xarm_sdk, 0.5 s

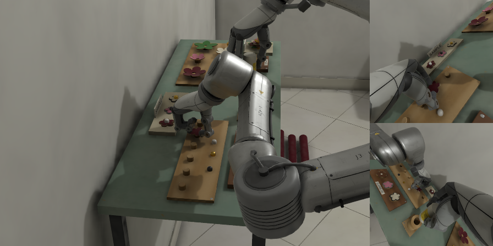R 497 -197 153, 0 0 -100, 92 39 0, 28, tips 15 27 134, 25 70 136, 6 72 135, -11 64 131. L 625 -71 20, -4 -10 -99, -93 37 0, 10, tips 17 -32 123, 18 -69 124, 7 -47 80, -11 -43 71. Camera 488 929 645, 14 -85 -51, -99 -13 -5
right.set_servo_cartesian([497.2, -196.7, 152.8, -179.9, 0.1, 112.7])
right.set_gripper_position(228)
right.move_thumb(14.6, 26.8, 134.5)
right.move_index(24.6, 69.9, 136.3)
right.move_middle(6.4, 71.7, 135.0)
right.move_ring(-11.1, 64.2, 131.4)
left.set_servo_cartesian([625.0, -71.4, 20.5, 179.9, -6.1, -112.0])
left.set_gripper_position(79)
left.move_thumb(16.6, -32.4, 122.6)
left.move_index(17.9, -69.2, 123.9)
left.move_middle(7.1, -47.2, 80.1)
left.move_ring(-11.2, -43.4, 70.9)

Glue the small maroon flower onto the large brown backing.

right.set_servo_cartesian([497.5, -196.6, 152.9, -179.9, 0.2, 112.7])
right.set_gripper_position(108)
right.move_thumb(16.5, 35.4, 132.7)
right.move_index(23.7, 63.2, 134.7)
right.move_middle(6.3, 69.9, 134.8)
left.set_servo_cartesian([624.3, -70.7, 27.5, 179.8, -6.1, -113.0])
left.set_gripper_position(0)
left.move_thumb(16.8, -38.8, 120.3)
left.move_index(19.0, -63.7, 121.5)
left.move_middle(7.1, -47.2, 76.1)
left.move_ring(-11.3, -43.5, 66.7)
